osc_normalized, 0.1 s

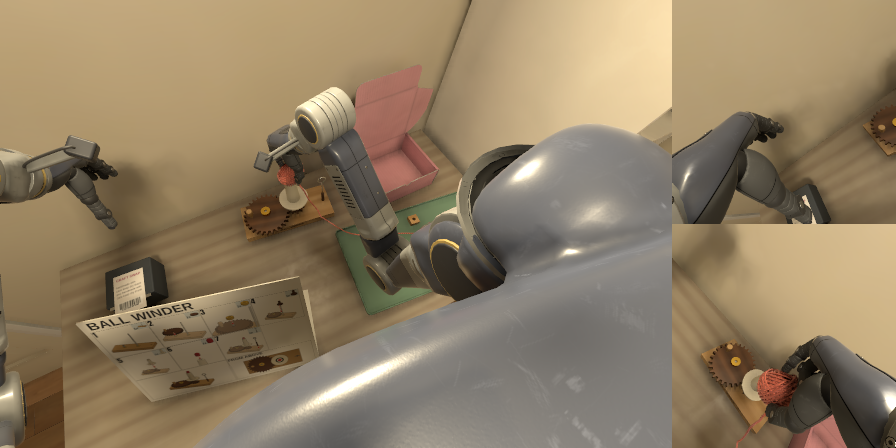R 471 -160 316, 0 0 -100, 98 17 0, 29, tips 15 17 124, 15 77 125, 6 45 63, -10 44 55, -22 42 51. L 542 161 387, 1 0 -100, -98 18 -1, 96, tips 15 12 123, 21 -106 124, 4 -106 125, -13 -107 122, -28 -104 102. Base. Head -33 62. Camera 88 -35 795, 39 -26 -88, -55 -84 0

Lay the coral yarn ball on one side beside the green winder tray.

[0.000, 0.000, 0.000, 0.000, 0.000, 0.000, 0.69, 0.000, 0.000, 0.000, 0.000, 0.000, 0.000, 0.000, 0.000, 0.000, 0.000, 0.000, 0.000, 0.000, 0.000, 0.000, 0.000, 0.000, 0.000, 0.000, 0.000, 0.000, -1.00, 0.000, 0.000, 0.000, 0.000, 0.000, 0.000, 0.000, 0.000, 0.000, 0.000, 0.000, 0.000, 0.000, 0.000, 0.000, 0.000, 0.000, 0.000, 0.000, 0.000]
